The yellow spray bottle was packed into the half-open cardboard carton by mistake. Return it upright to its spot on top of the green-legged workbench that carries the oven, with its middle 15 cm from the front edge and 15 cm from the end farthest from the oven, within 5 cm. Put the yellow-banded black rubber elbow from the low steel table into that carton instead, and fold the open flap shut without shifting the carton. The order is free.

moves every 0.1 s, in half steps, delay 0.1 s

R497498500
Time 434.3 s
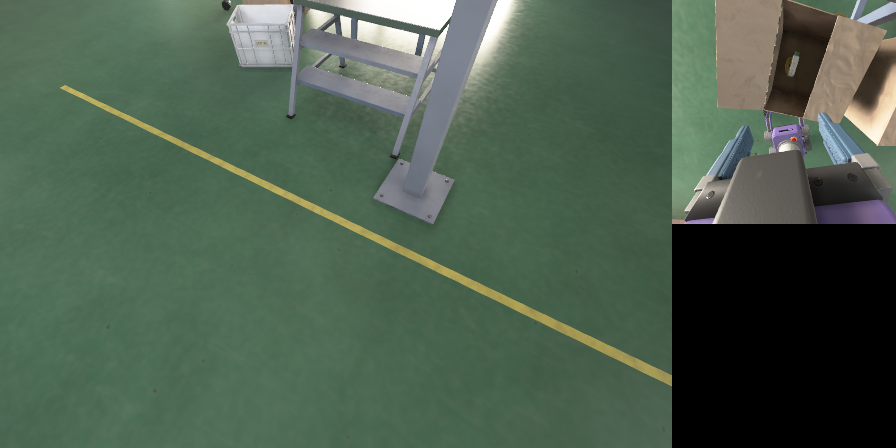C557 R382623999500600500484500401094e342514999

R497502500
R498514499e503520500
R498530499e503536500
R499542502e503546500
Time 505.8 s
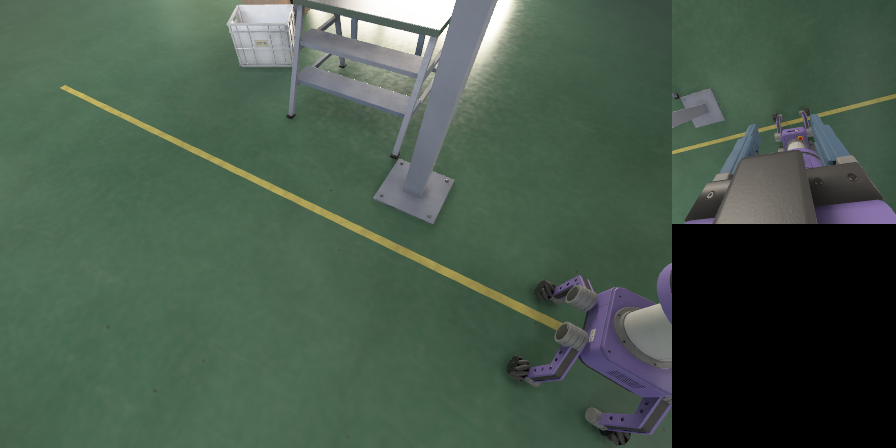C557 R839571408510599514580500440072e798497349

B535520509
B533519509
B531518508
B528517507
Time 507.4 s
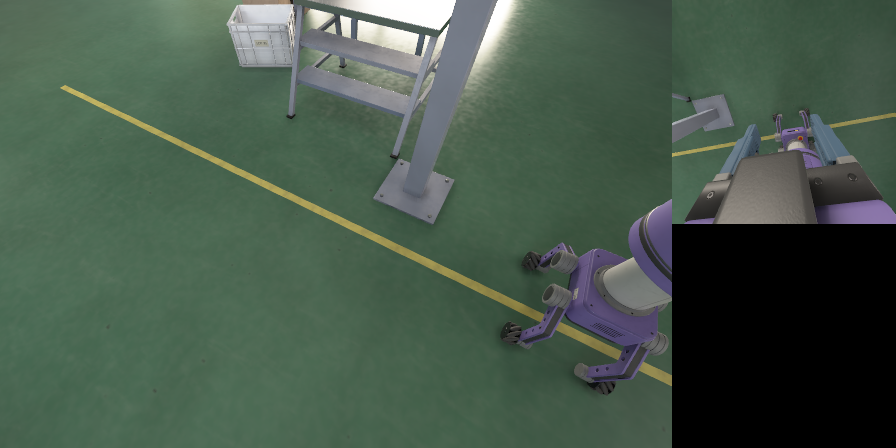C557 R835571452509599514584500445072e798497393

B510500503
B514500503
B518500504
B520500505
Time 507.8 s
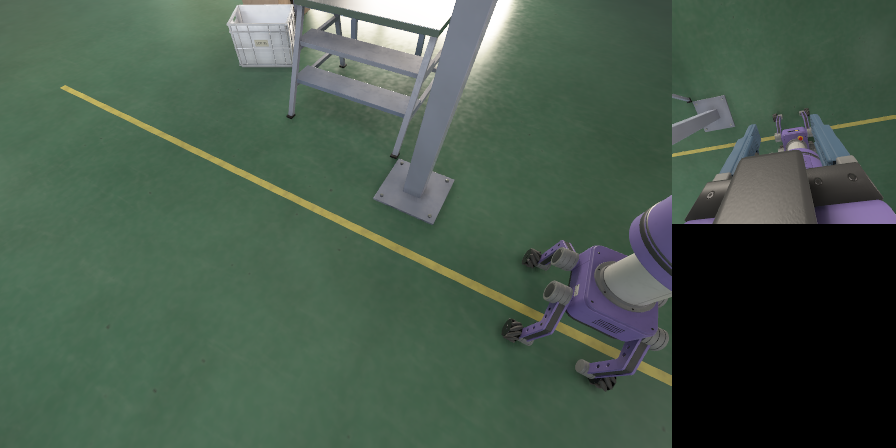C557 R837571456509599514584500446072e800497396

B523500505
B527499506
B530499507
B533500508
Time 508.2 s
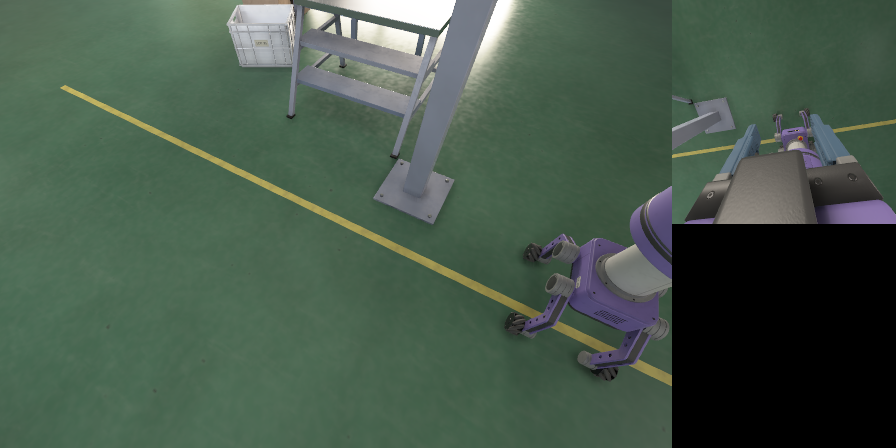C557 R842571469509599514585500448072e806497409

B536500509
B539500509
B541500510
B544499511
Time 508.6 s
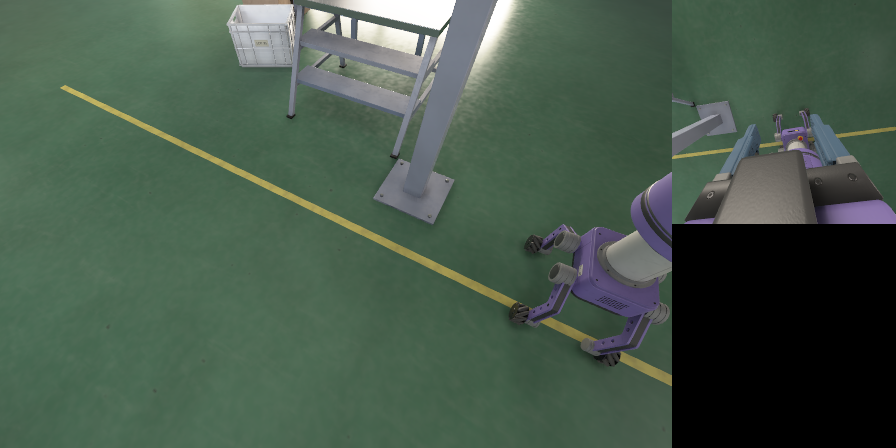C557 R846571483509599515586500450072e811497420

B547499511
B549500511
B551500512
B553500513
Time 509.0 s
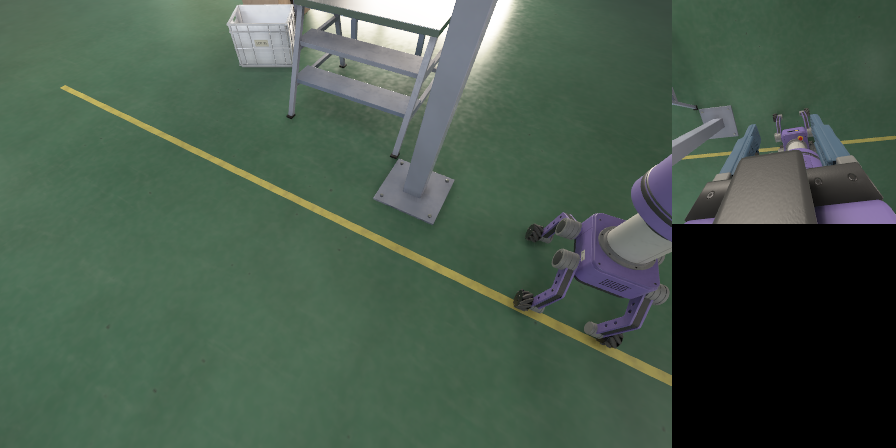C557 R853571503508599515588500453072e820497439

B557500514
B559500514
B560499514
B562499515
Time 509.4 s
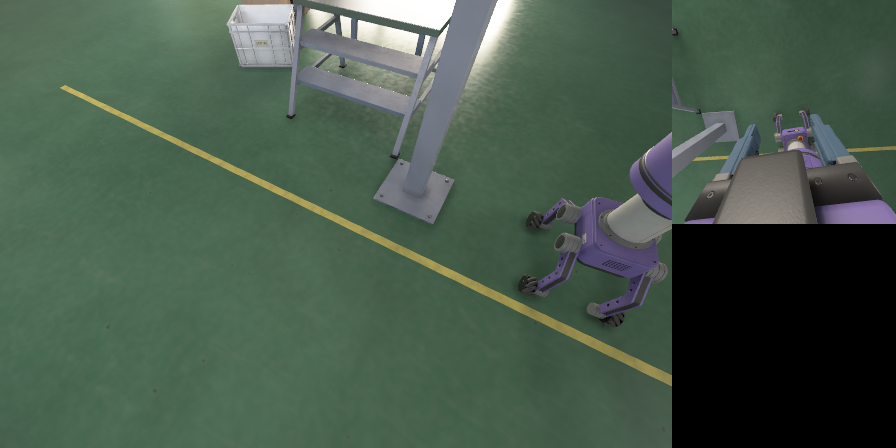C557 R860571531507599515590500457072e832497468

B564500516
B566500516
B568500516
B569500516
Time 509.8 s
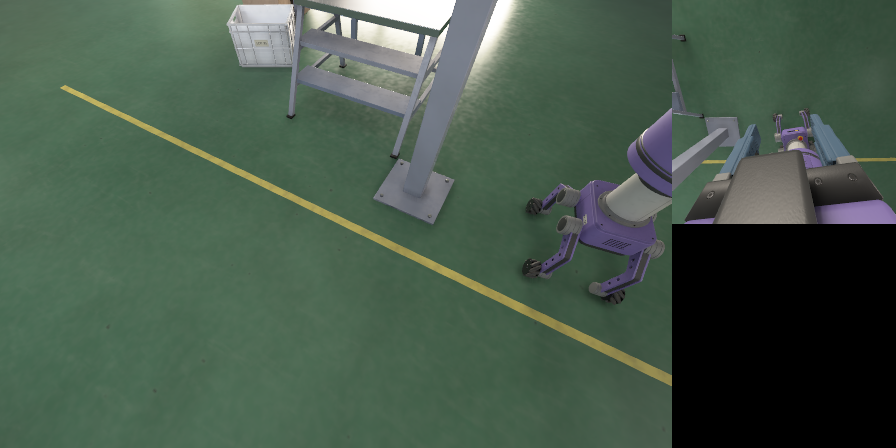C557 R866571557507599516592500461072e839497489

B570500516
B572500517
B572500518
B573500518
